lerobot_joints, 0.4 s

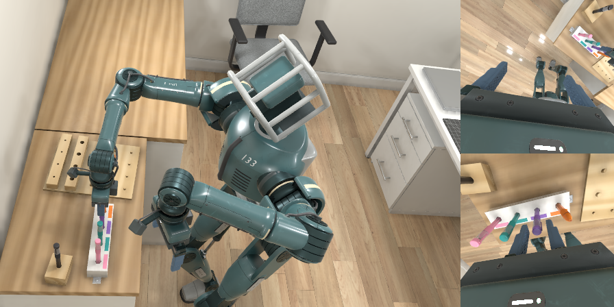R joints 94 27 -99 90 -86 83 -97, 490 -96 151, 0 0 -100, -35 -93 0, 34. L joints 148 39 -125 84 -49 101 -144, 439 253 451, 0 0 -100, 0 -100 0, 110. Torso joints 404. Base. Camera 734 791 1428, -41 -55 -72, -89 42 19
{"right_j1.pos": 93.8, "right_j2.pos": 27.0, "right_j3.pos": -98.8, "right_j4.pos": 89.9, "right_j5.pos": -86.5, "right_j6.pos": 82.7, "right_j7.pos": -96.8, "right_grip.pos": 31, "left_j1.pos": 147.8, "left_j2.pos": 38.9, "left_j3.pos": -124.8, "left_j4.pos": 84.0, "left_j5.pos": -49.1, "left_j6.pos": 101.5, "left_j7.pos": -144.4, "left_grip.pos": 100, "t1.pos": 404.1, "forward.pos": 0.0, "left.pos": 0.0, "turn_left.pos": 0.0}

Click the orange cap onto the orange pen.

{"right_j1.pos": 95.7, "right_j2.pos": 27.6, "right_j3.pos": -97.6, "right_j4.pos": 90.6, "right_j5.pos": -84.9, "right_j6.pos": 84.8, "right_j7.pos": -96.8, "right_grip.pos": 31, "left_j1.pos": 147.8, "left_j2.pos": 38.9, "left_j3.pos": -124.8, "left_j4.pos": 84.1, "left_j5.pos": -49.1, "left_j6.pos": 101.5, "left_j7.pos": -144.3, "left_grip.pos": 100, "t1.pos": 404.1, "forward.pos": -0.2, "left.pos": -0.1, "turn_left.pos": 0.0}
